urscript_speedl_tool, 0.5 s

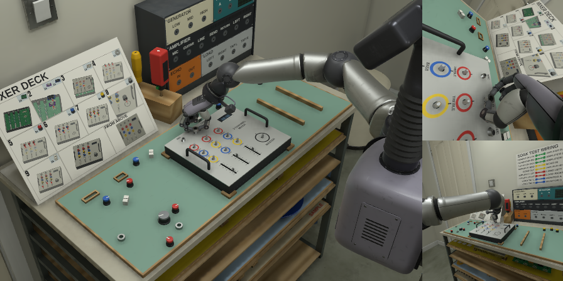R -46 916 1153, 1 100 0, -100 1 -4, 7, tips 15 25 91, 16 51 92, 5 38 53, -9 36 47. Base. Camera 970, 0 64 77, 100 0 0

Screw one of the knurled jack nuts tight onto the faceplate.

speedl(in_tool([0.000, 0.000, 0.004, 0.00, 0.00, 0.00]), a=5)
rq_move(255)
set_thumb([0.003, -0.001, -0.001])
set_index([0.000, 0.000, 0.000])
set_middle([0.000, 0.000, 0.000])
set_ring([0.000, 0.000, 0.000])
set_base([0.000, 0.000, 0.000])
